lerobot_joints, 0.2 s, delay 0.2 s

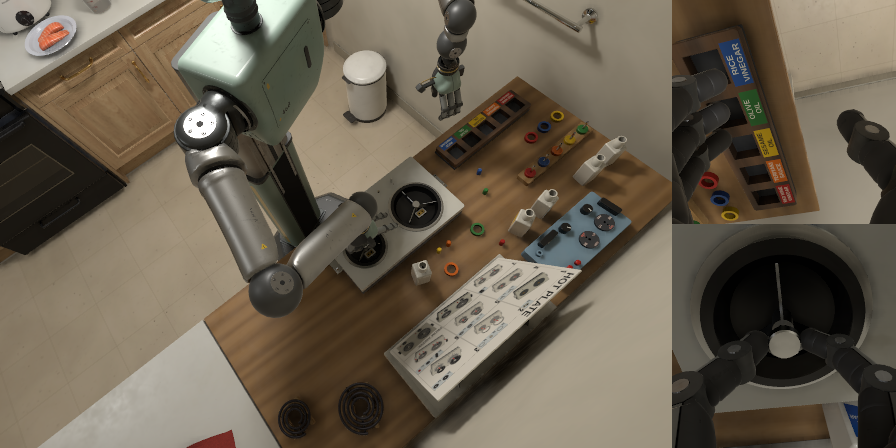R joints 81 40 -113 123 -66 -21 102, 365 -159 101, 1 5 -100, 40 92 5, 20, tips 0 -19 145, 23 103 128, 0 18 147, -23 104 128. L joints 96 70 -112 124 -75 -8 101, 393 344 185, 0 0 -100, -75 66 0, 73, tips 0 46 145, 23 -45 147, 0 -45 147, -23 -45 147. Torso joints 915. Base. Camera 615 -493 1204, -29 29 -91, 87 47 -13
{"right_j1.pos": 80.7, "right_j2.pos": 40.4, "right_j3.pos": -112.7, "right_j4.pos": 122.9, "right_j5.pos": -66.0, "right_j6.pos": -21.5, "right_j7.pos": 102.4, "right_grip.pos": 16, "right_thumb_x.pos": 0.0, "right_thumb_y.pos": -19.2, "right_thumb_z.pos": 145.3, "right_index_x.pos": 23.0, "right_index_y.pos": 103.2, "right_index_z.pos": 128.3, "right_middle_x.pos": 0.0, "right_middle_y.pos": 18.1, "right_middle_z.pos": 147.0, "right_ring_x.pos": -23.0, "right_ring_y.pos": 103.9, "right_ring_z.pos": 127.9, "left_j1.pos": 95.8, "left_j2.pos": 69.9, "left_j3.pos": -112.1, "left_j4.pos": 124.1, "left_j5.pos": -74.9, "left_j6.pos": -7.8, "left_j7.pos": 101.3, "left_grip.pos": 58, "left_thumb_x.pos": 0.0, "left_thumb_y.pos": 46.4, "left_thumb_z.pos": 145.1, "left_index_x.pos": 23.0, "left_index_y.pos": -44.8, "left_index_z.pos": 146.5, "left_middle_x.pos": 0.0, "left_middle_y.pos": -44.8, "left_middle_z.pos": 146.5, "left_ring_x.pos": -23.0, "left_ring_y.pos": -44.8, "left_ring_z.pos": 146.5, "t1.pos": 915.1, "forward.pos": 0.0, "left.pos": 0.0, "turn_left.pos": 0.0}

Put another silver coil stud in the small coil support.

{"right_j1.pos": 79.2, "right_j2.pos": 40.1, "right_j3.pos": -113.1, "right_j4.pos": 121.0, "right_j5.pos": -64.6, "right_j6.pos": -21.8, "right_j7.pos": 100.0, "right_grip.pos": 4, "right_thumb_x.pos": 0.0, "right_thumb_y.pos": -16.3, "right_thumb_z.pos": 144.7, "right_index_x.pos": 23.0, "right_index_y.pos": 103.9, "right_index_z.pos": 128.7, "right_middle_x.pos": 0.0, "right_middle_y.pos": 14.6, "right_middle_z.pos": 146.0, "right_ring_x.pos": -23.0, "right_ring_y.pos": 104.1, "right_ring_z.pos": 128.3, "left_j1.pos": 95.7, "left_j2.pos": 69.9, "left_j3.pos": -112.1, "left_j4.pos": 124.1, "left_j5.pos": -74.9, "left_j6.pos": -7.8, "left_j7.pos": 101.3, "left_grip.pos": 59, "left_thumb_x.pos": 0.0, "left_thumb_y.pos": 46.6, "left_thumb_z.pos": 144.6, "left_index_x.pos": 23.0, "left_index_y.pos": -44.9, "left_index_z.pos": 146.8, "left_middle_x.pos": 0.0, "left_middle_y.pos": -45.1, "left_middle_z.pos": 146.5, "left_ring_x.pos": -23.0, "left_ring_y.pos": -44.9, "left_ring_z.pos": 146.8, "t1.pos": 915.1, "forward.pos": -0.1, "left.pos": -0.2, "turn_left.pos": 0.0}
